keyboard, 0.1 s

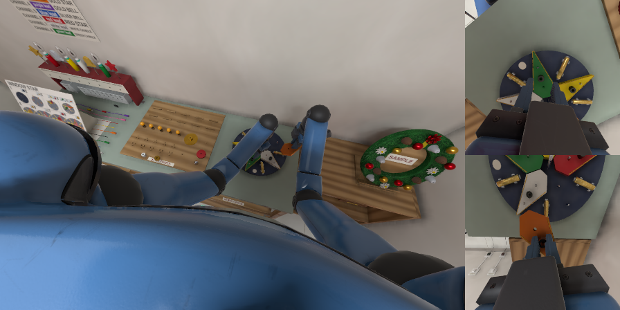R 305 688 407, -4 100 4, 4 -3 100, 16. L 107 740 387, -16 98 -9, -53 -1 85, 38. Base. Camera 851, 0 89 45, 100 0 0

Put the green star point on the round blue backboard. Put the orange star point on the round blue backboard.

R> a13 f1 w16 j3 x16 L> a11 r5 s3 i1 e3 l2
